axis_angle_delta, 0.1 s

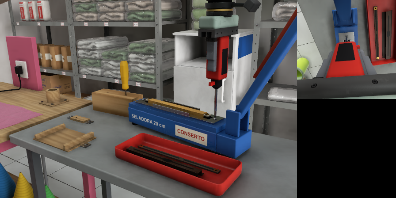R 518 -519 1029, 0 0 -100, -92 40 0, 42. Base. Camera -240 -616 1169, 89 34 -29, 35 -94 -3

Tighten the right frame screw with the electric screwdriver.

position: 0.0 0.0 -0.7; rotation: 0.13 0.61 -0.78 0.6; gripper: 3.2
base: 0.0 0.0 0.0
